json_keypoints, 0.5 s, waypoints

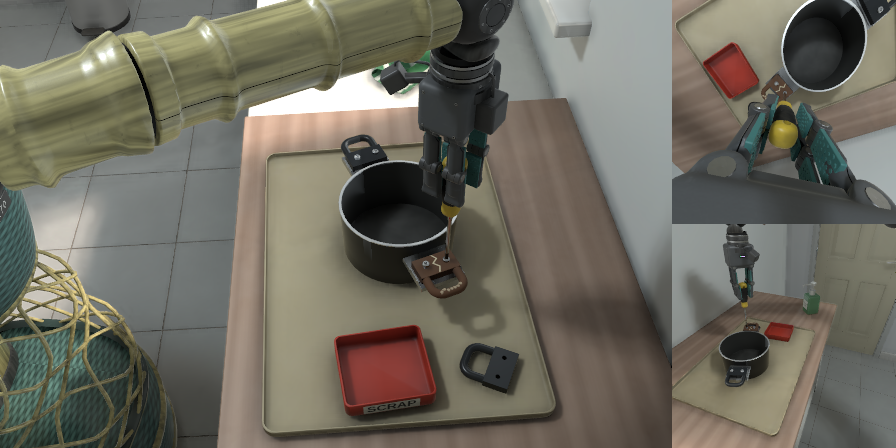R 860 -50 233, 1 -1 -100, 48 88 0, 27. Camera 845 -688 836, -13 67 -73, 99 14 -5
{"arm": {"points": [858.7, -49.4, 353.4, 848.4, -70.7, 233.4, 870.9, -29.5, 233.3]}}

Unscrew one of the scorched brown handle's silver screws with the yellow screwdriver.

{"arm": {"points": [860.6, -47.2, 350.3, 869.7, -64.8, 230.4, 852.6, -31.4, 230.1]}}
